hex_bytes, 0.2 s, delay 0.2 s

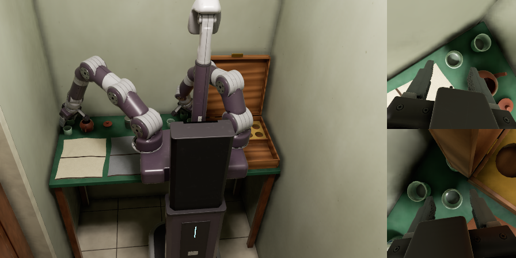R 62 1268 1557, 26 91 33, 79 0 -61, 63. L -581 1236 1428, -39 89 25, 57 1 82, 63. Base. Camera 1350, 4 66 75, 100 -6 0

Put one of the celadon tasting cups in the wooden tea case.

7AC7FE89D800800800546800800800800800800546800800800
